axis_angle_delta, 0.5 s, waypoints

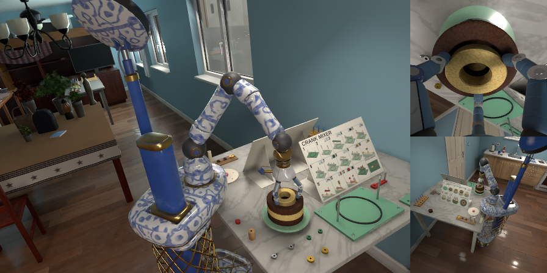R 112 -400 134, 1 -1 -100, 97 -24 1, 87, tips 0 -57 147, 43 24 147, -42 24 146. Base. Camera -786 -729 876, 72 56 -41, 55 -82 -16

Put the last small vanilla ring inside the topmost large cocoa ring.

position: 0.0 0.0 0.0; rotation: 0.86 0.31 0.40 0.8; gripper: 9.2; thumb: 0.0 -0.3 0.0; index: 0.2 0.1 0.0; middle: -0.3 0.1 0.0
base: 0.0 0.0 0.0
